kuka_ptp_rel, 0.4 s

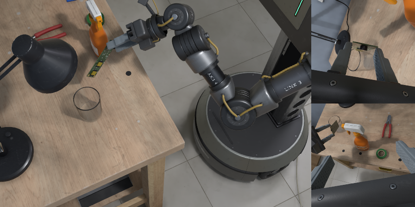R joints 7 123 24 134 -43 11 -39, 458 -339 387, 71 28 -64, 37 -93 -1, 110. L joints 51 -4 -50 103 -17 -88 -13, 618 -92 182, 83 -27 -48, -54 -19 -82, 39. Torso joints 728. Camera 818 588 1154, -20 -42 -88, -90 44 0

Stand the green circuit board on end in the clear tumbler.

R: PTP_REL {A1 0.06, A2 -0.06, A3 -0.04, A4 -0.01, A5 -0.04, A6 0.02, A7 -0.05}
L: PTP_REL {A1 2.85, A2 -3.96, A3 4.66, A4 -6.50, A5 13.10, A6 -2.96, A7 15.66}
L: GRIP(31.9)
